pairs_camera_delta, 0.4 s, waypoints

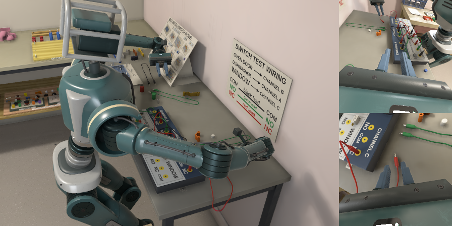R 205 189 1276, -59 34 73, 59 -44 68, 27. L -32 -197 1611, 16 82 -55, -98 8 -16, 27. Base. Camera 1750, 3 -82 -57

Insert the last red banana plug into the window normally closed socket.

R: position x=-24 y=+25 z=+37 rotation rx=+0.1 ry=+0.0 rz=-0.2 | L: position x=+0 y=+0 z=+0
